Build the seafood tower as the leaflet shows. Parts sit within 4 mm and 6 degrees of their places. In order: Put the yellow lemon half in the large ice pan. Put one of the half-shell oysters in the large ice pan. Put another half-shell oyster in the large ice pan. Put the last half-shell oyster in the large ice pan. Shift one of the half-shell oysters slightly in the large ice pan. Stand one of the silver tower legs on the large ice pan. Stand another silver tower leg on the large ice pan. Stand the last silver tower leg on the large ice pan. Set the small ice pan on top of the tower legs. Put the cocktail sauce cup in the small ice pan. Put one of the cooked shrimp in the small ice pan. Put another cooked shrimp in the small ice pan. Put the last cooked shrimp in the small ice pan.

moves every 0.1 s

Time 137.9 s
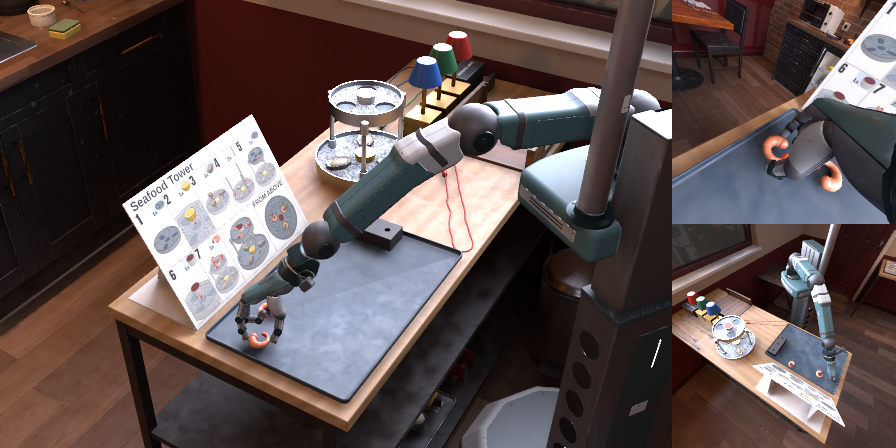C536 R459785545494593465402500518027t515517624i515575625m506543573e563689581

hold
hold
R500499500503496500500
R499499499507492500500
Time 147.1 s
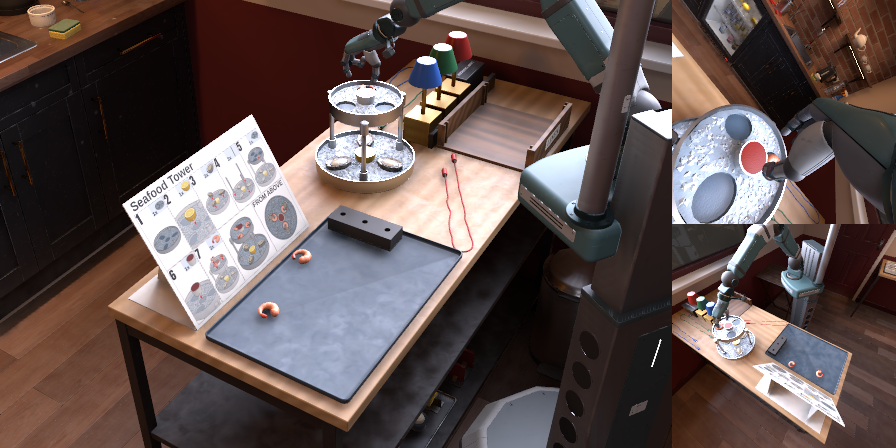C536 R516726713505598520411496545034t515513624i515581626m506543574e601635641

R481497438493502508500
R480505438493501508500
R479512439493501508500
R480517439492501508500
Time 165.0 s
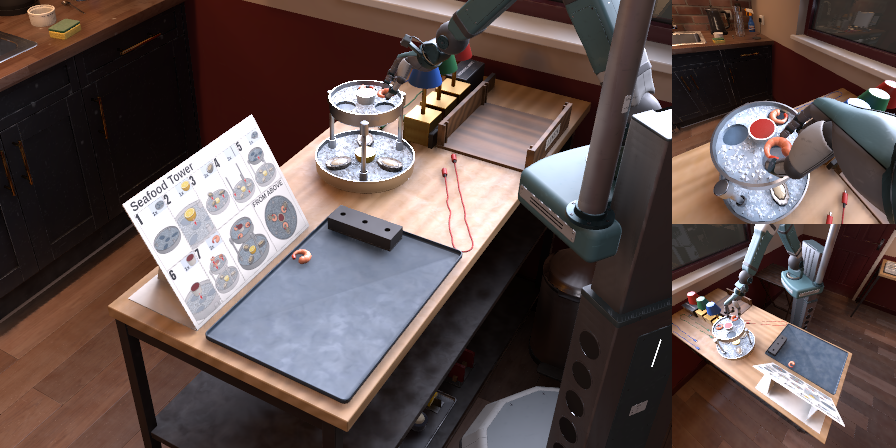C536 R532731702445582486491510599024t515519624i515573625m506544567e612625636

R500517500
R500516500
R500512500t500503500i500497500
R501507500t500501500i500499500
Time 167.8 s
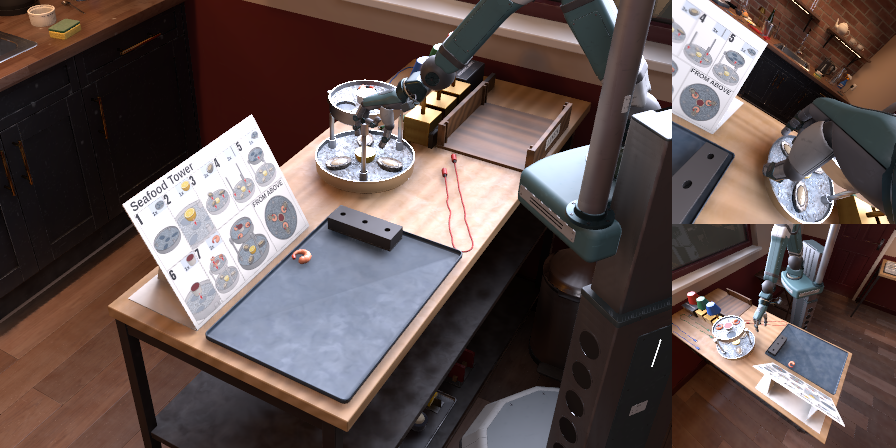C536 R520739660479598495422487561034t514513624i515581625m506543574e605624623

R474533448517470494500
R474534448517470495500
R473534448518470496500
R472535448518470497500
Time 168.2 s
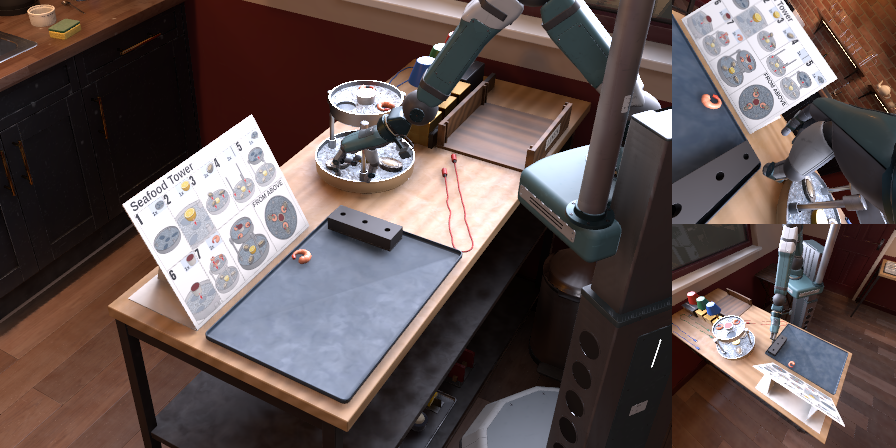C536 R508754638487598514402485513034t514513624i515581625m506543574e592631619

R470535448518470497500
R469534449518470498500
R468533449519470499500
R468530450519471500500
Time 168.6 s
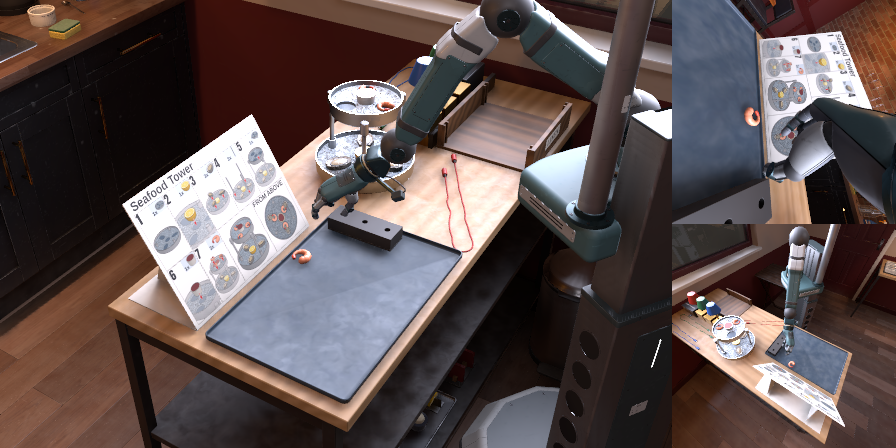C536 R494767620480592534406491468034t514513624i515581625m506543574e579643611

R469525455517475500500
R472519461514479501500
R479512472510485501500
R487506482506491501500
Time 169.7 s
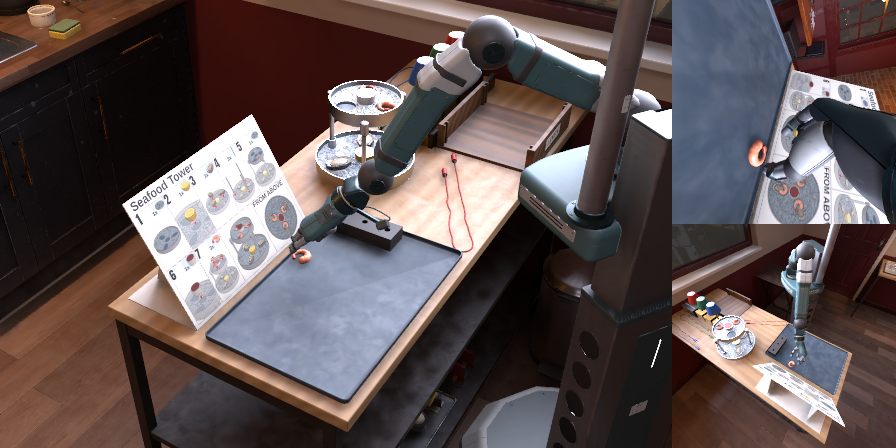C536 R483774605469584544419500442034t514513624i515581625m506543574e571655602

R499504502
R497510504
R494518508500501500500
R492523510500502500500
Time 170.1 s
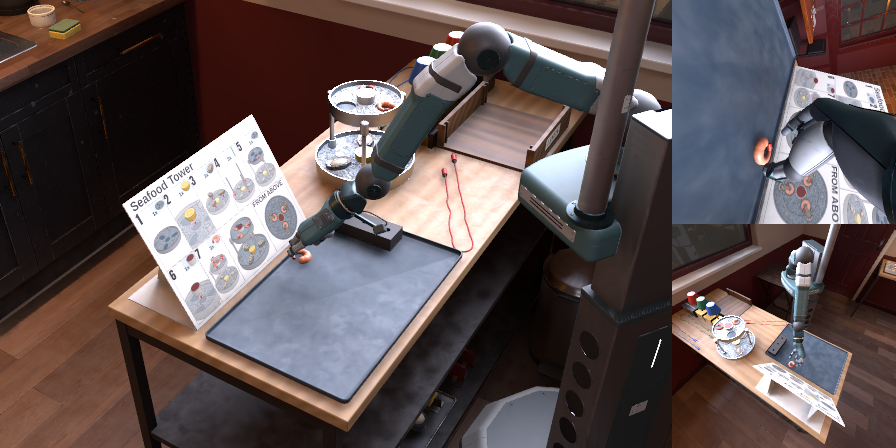C536 R481779608469584544418500443034t514513624i515581625m506543574e569659603

R493521509
R495514506
R498507503500501501500
hold
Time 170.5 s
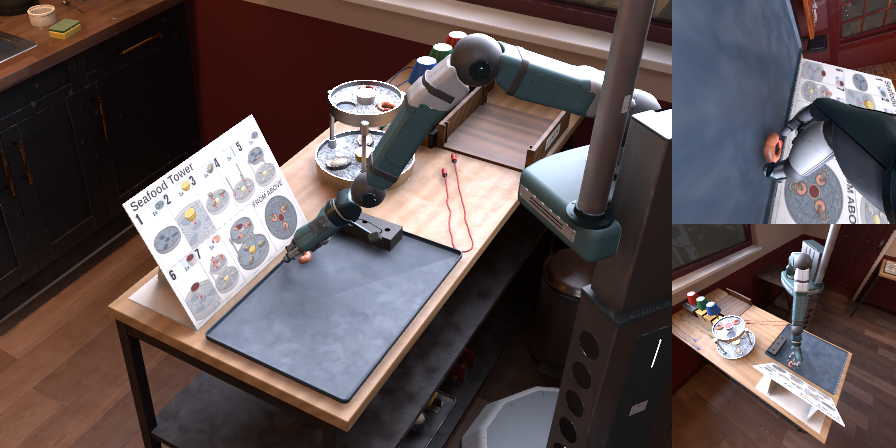C536 R479785610470584544417500444034t514513624i515581625m506543574e566665604

hold
Rt501505500i500495500
hold
Ri500495500
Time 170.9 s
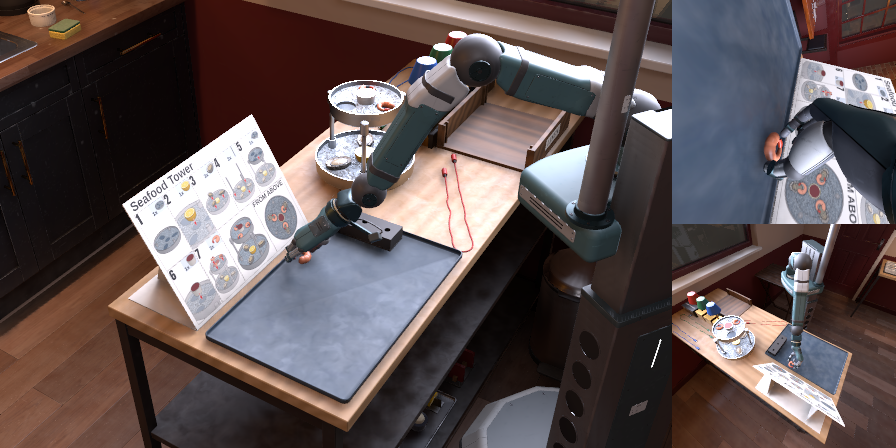C536 R479785610470584544417500444028t515517624i515576625m506543574e566665604

Rt500504500i500495500
Rt500504500i500495500
Rt500499500i500499500
Rt500500499
Rm500500499
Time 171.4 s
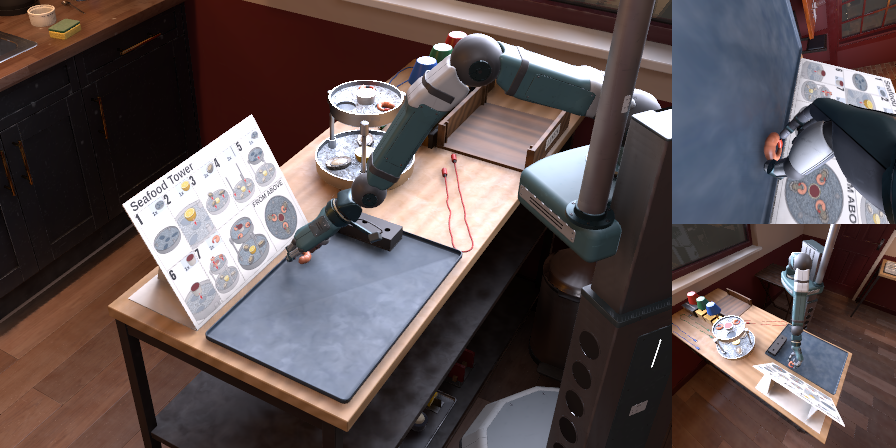C536 R479785610470584544417500444027t515517624i515575626m506543574e566665604

Rt500502500i500498500
hold
Rm500500499
R501500500
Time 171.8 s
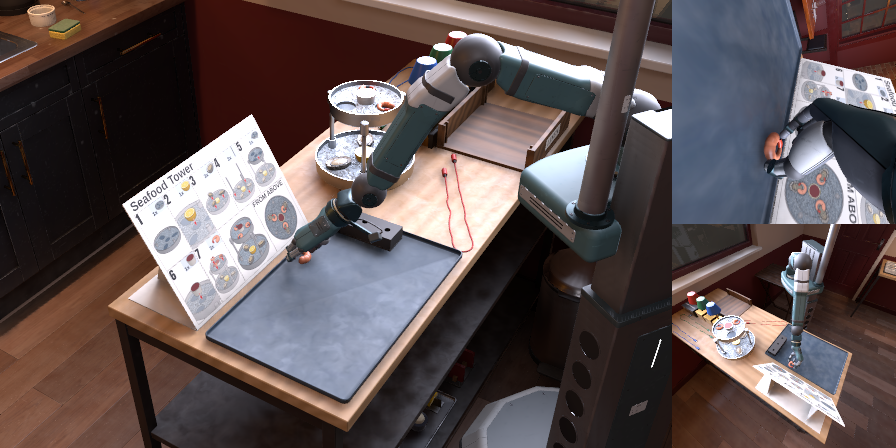C536 R479785610470584544417500444026t515518624i515574626m506543573e566665604

R505500497500499500500
R510500495
R512499493500499500500
R512499493500499500500
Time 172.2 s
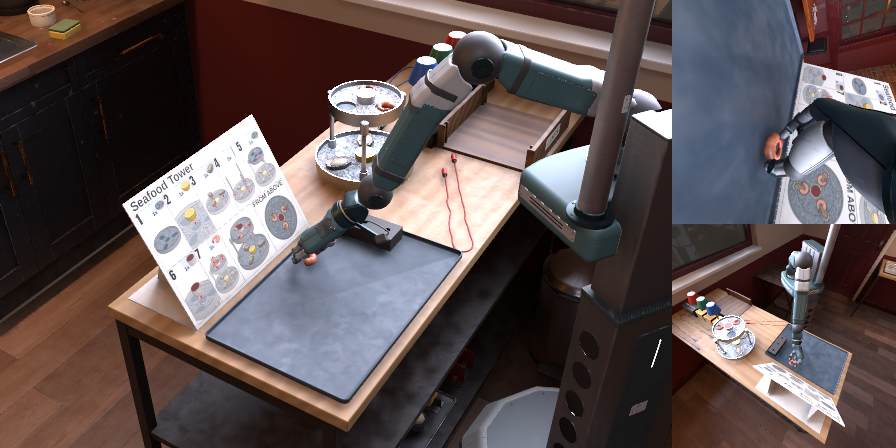C536 R483785608469584544418500443026t515518624i515574626m506544572e567663604

R507500495t500501500i500499500
R503500498t500499500i500501500
Rt500496500i500504500
Rt500494500i500506500
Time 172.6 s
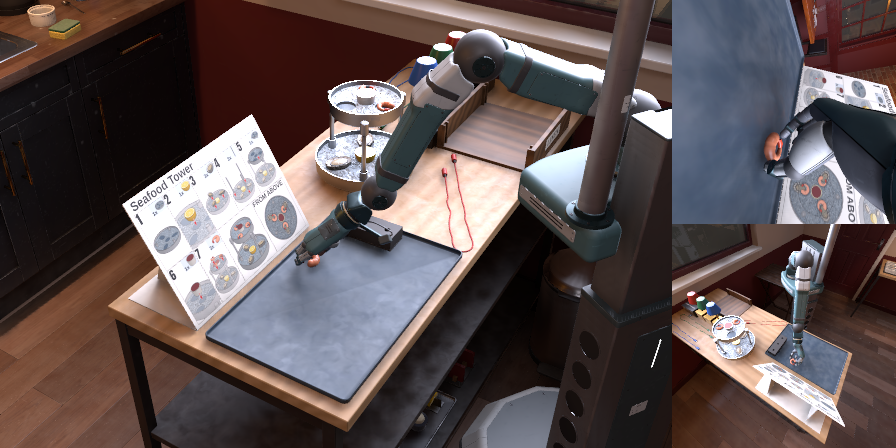C536 R484785607469584544418500442029t515516624i515576626m506544572e567662603

Rt500493500i500508500m500500501
Rt500496500
Rm500500502
R500500500499501499500
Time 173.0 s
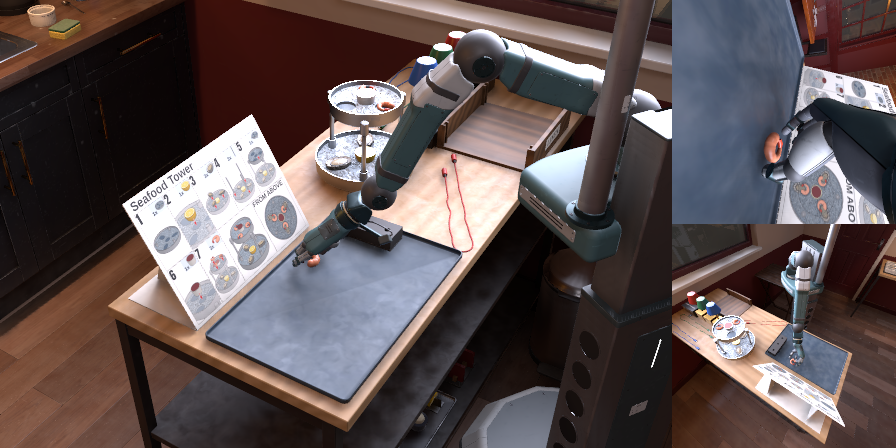C536 R484785607469584544418500442038t515511624i515583626m506543574e567662603

R499500501496504497500
R498499501492509495500
R498498502485516492500
R497498503480523490500
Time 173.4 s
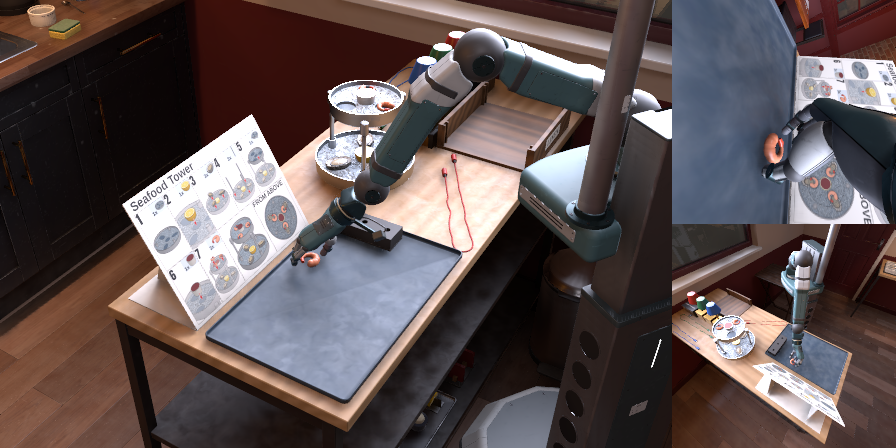C536 R484785607483592534410499457038t515511624i515583626m506543574e567662604

R497498504478527491500
R497499504478529493500
R498499504478530496500
R500499504478530498500
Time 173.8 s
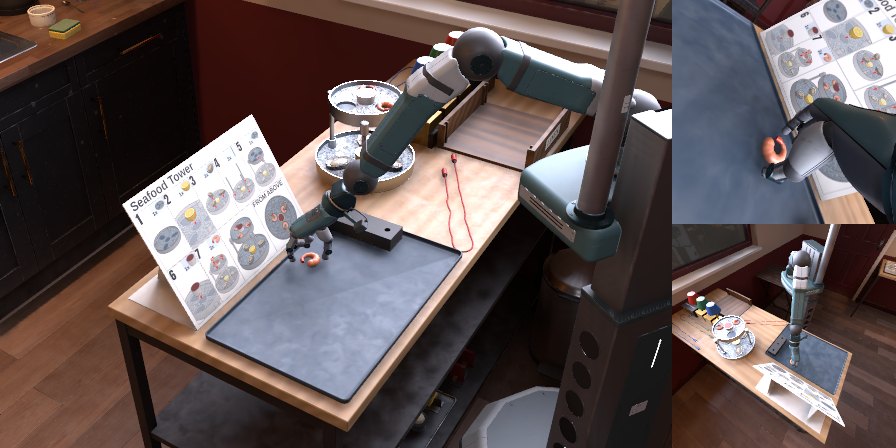C536 R483785607499600506400499497038t515511624i515583626m506543574e567663606

R501499505478530501500
R501500505479529502500
R501501504483523503500
R501501502488516503500
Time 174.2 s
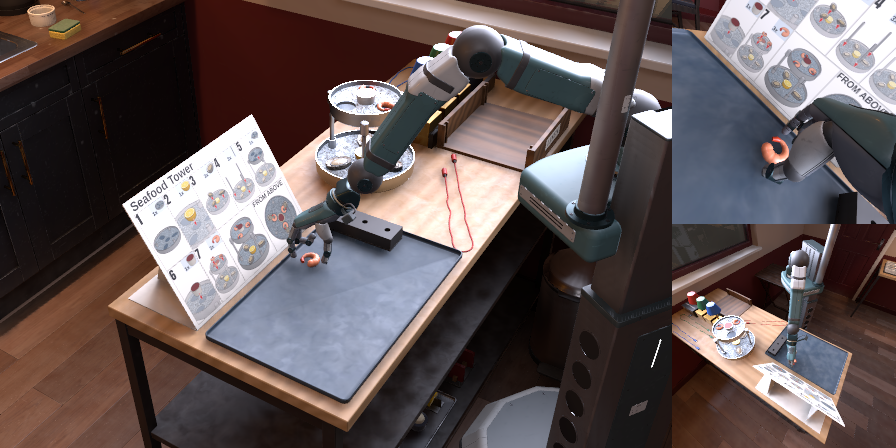C536 R484785608493598480406500534038t515511624i515583626m506543574e567662608

R501500501494508502500
hold
hold
hold
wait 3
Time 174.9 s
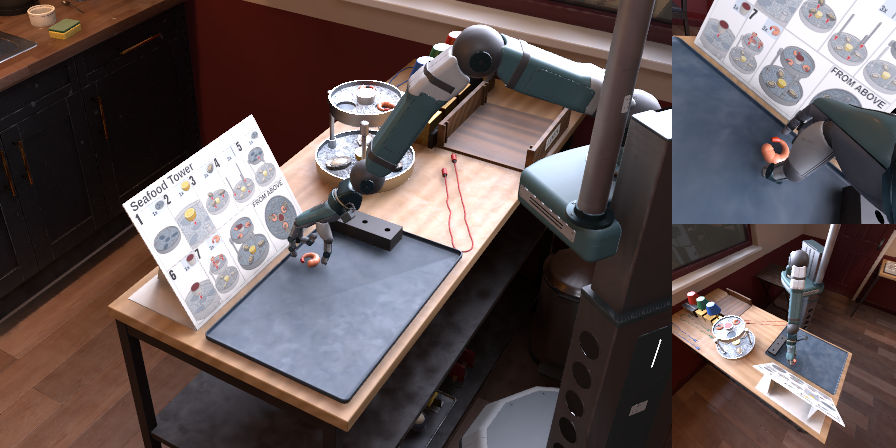C536 R484784608491597478407500538038t515511624i515583626m506543574e567662609

R501500500498503501500
R502500501496505502500t500506500i500496500
R502500501497504502500
Ri500496500
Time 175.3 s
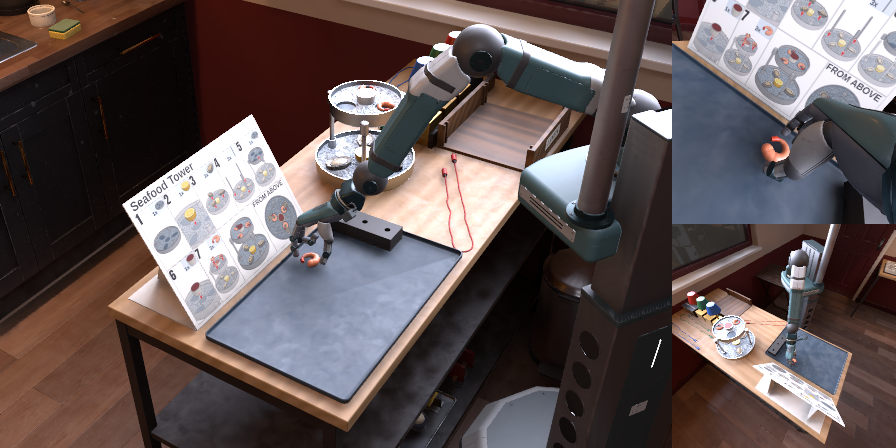C536 R484785608488596475409500542032t515515624i515580626m506543574e567662609

Rt500504500i500495500
Rt500503500i500495500
Rt500503500i500494500
Rt500504500i500494500
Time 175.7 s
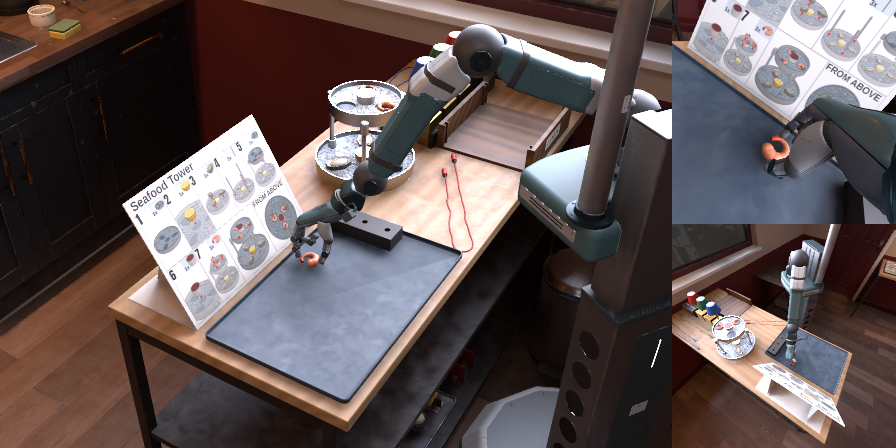C536 R484785608488596475409500542026t515518625i515574626m506543574e567662609

R500500500t500501500i500497500
Rm500500499
hold
Rm500500498
hold
Ri500499499
hold
R500500500503497498500
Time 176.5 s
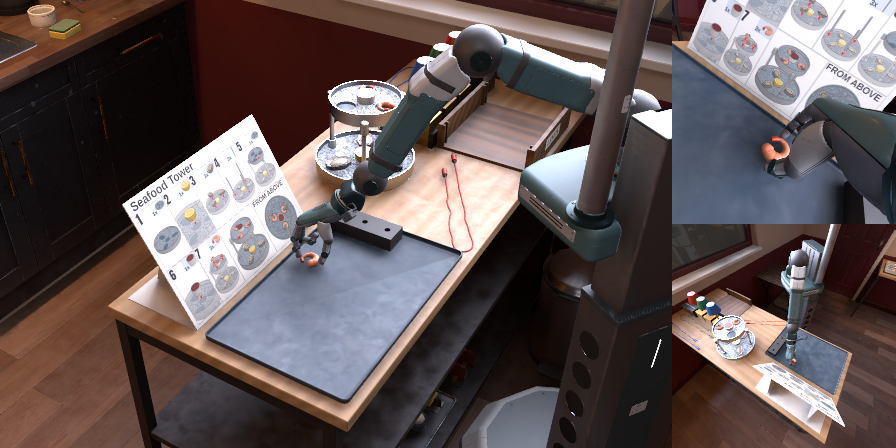C536 R484785608488596475409500542026t515518625i515574625m506543572e567662609

R499500499506493497500
R499500498507490497500
R499500498507491498500
R500500499504494499500
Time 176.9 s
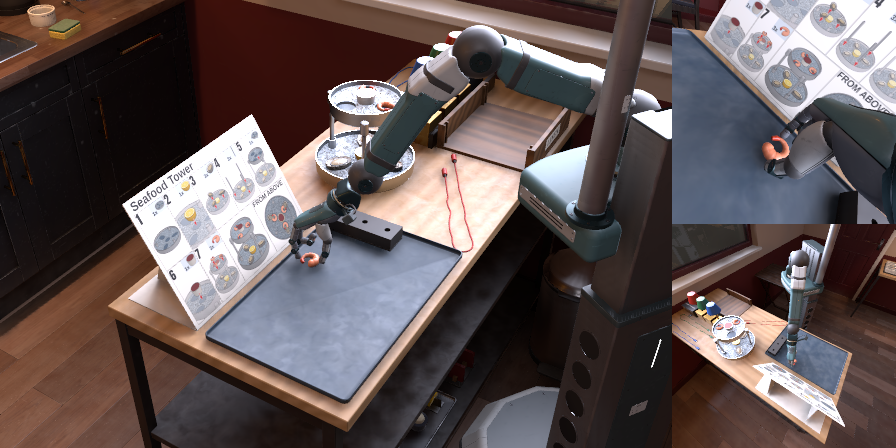C536 R484785608495598483405500530026t515518625i515574625m506543572e567662608

hold
hold
R500500500500500500500
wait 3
Rt501504500i501496500m500500499
R500498500t501504499m500500497
R501492501t500505499i500495499
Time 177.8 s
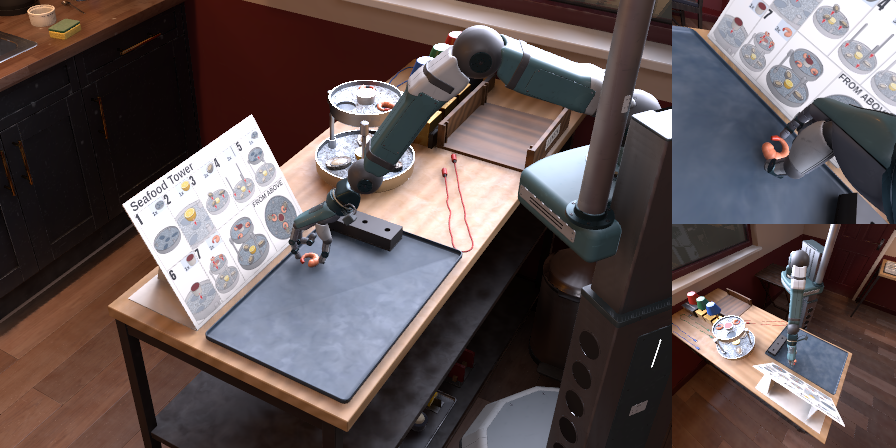C536 R484785608495598483404500529025t515518625i515574625m507544571e567662608

R501485504t500505499i500495499m500500497
R504482515500502500500
R506482528500505500500m500500498
R509478542500508500500
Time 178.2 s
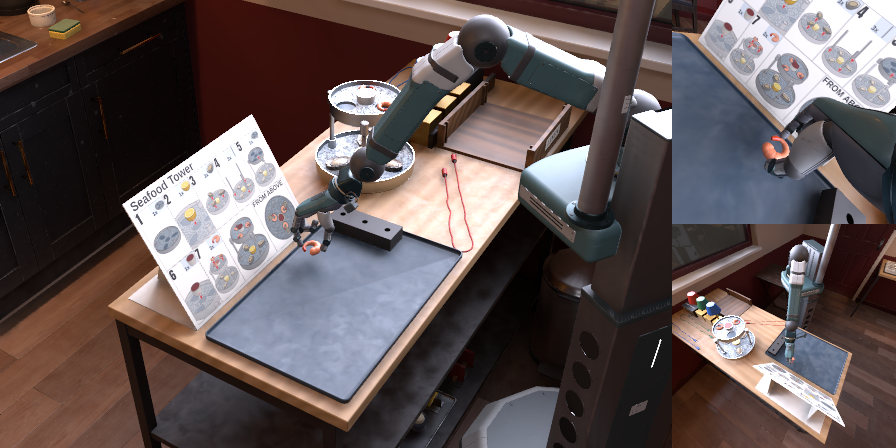C536 R485778614494598484405500533024t515519624i515573625m507544568e570657611

R511473550500509500500
R512468553500509500500
R512465553500509499500
R512464552500509499500
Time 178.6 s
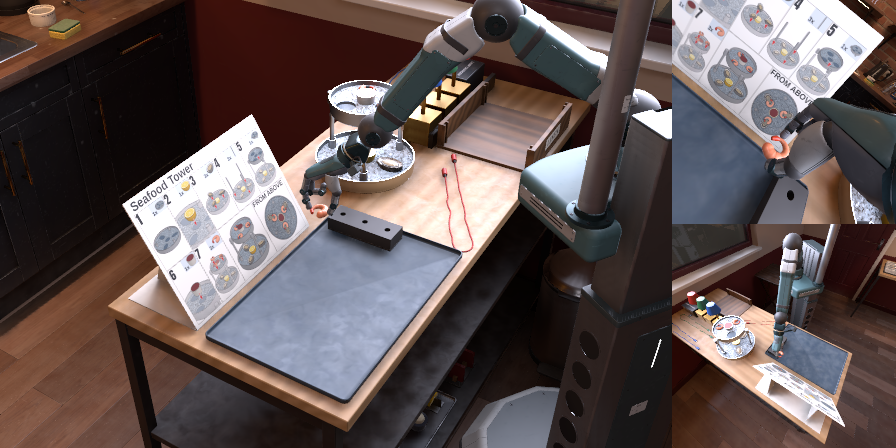C536 R490766634492598484411500545024t515519624i515573625m507544567e577648619

R511462552500509500500
R512462551500509500500
R512462551500509500500
R512463552500509500500
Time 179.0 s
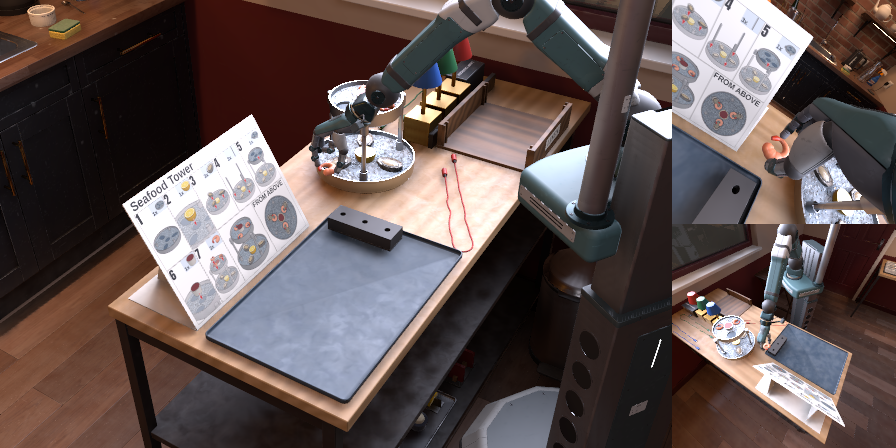C536 R495750654490598486417500556024t515519624i515573625m507544567e586639625

R511463553500509500500
R512465553500509499500
R512467555500509500500
R513471557501509500500
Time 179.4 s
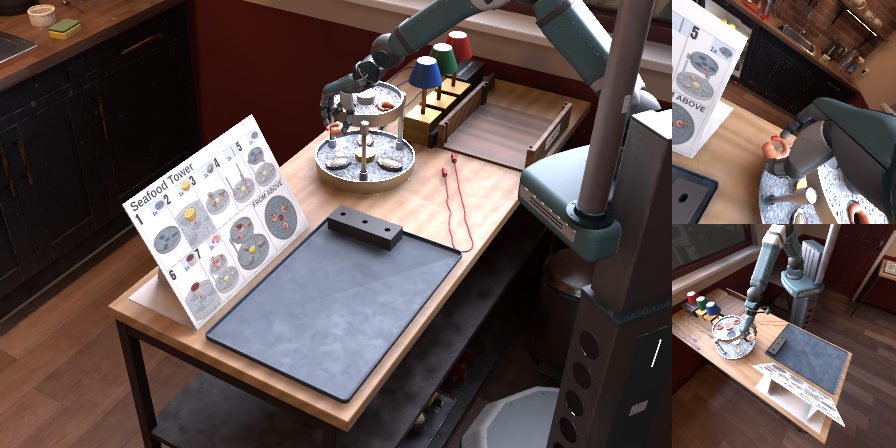C536 R500736675489598487425500567024t515519624i515573625m507544567e594635631

R513476558501509500500
R513484555500509500500
R512491550500508500500
R509497537500506500500
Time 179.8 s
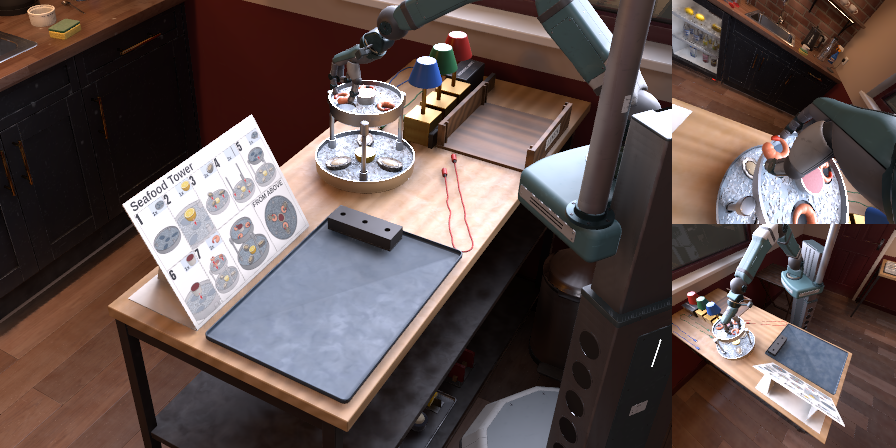C536 R505728697487599489434500575024t515519624i515573625m507544567e597636638

R507501525
R504501512
R502500505501501500500
hold
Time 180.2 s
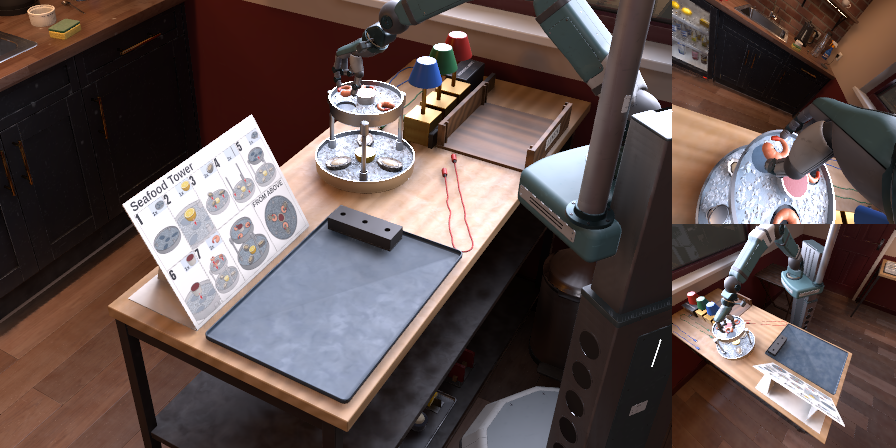C536 R507728704487599489437500577024t515519624i515573625m507544567e597637641

R500500500500500500500
hold
hold
hold
R500505499
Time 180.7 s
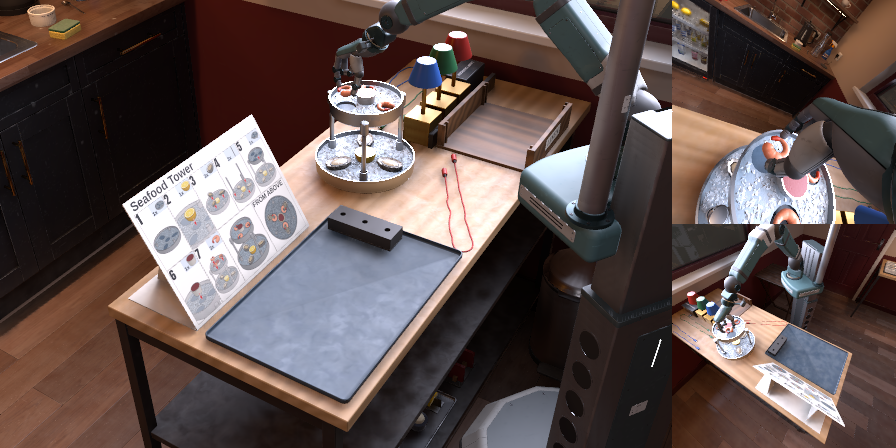C536 R507729704487599489437500577024t515519624i515573625m507544567e597637641

R500511499
R500517499500499499500
R500518500
R500515500501499500500
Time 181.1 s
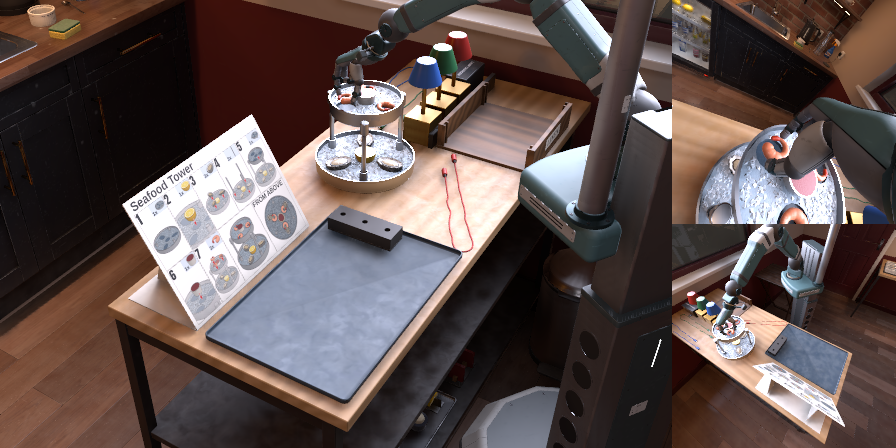C536 R507734703488599489436501577024t515519624i515573625m507544567e595640642

R500511500t499503500i501496500
R501507499t500501500i500499500
R500502500t500499500i500501500
Rt501497500i500504500
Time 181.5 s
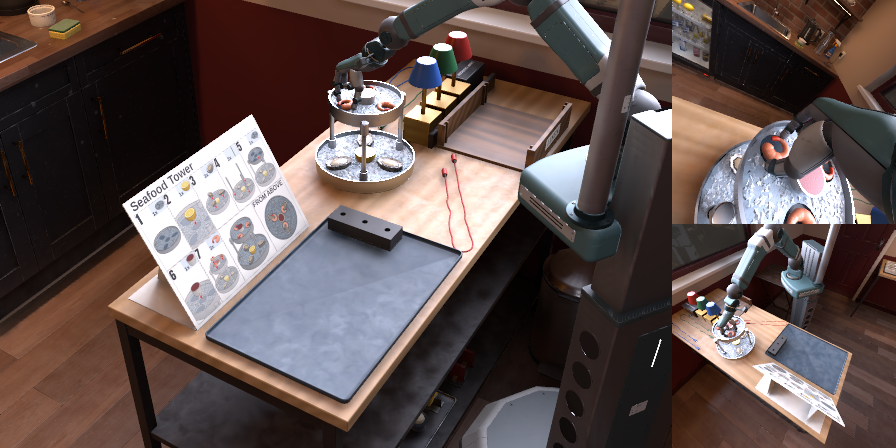C536 R507738703488599490435500576026t515518624i515574625m507544567e594641643

Rt501496500i500504500
Rt500497500
Ri500503500m500500503
Rm500500505
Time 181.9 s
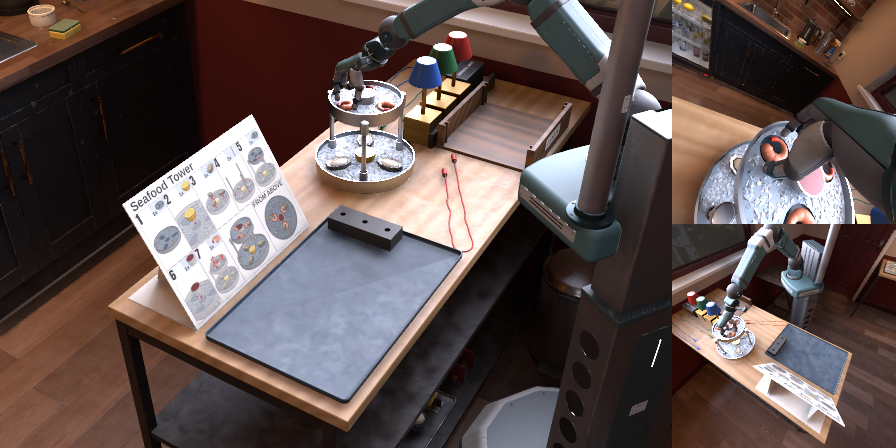C536 R507738703488599490436500576031t515515624i515578625m507543569e594641643

Rm500500505
Rm500500504
hold
hold
R501490500
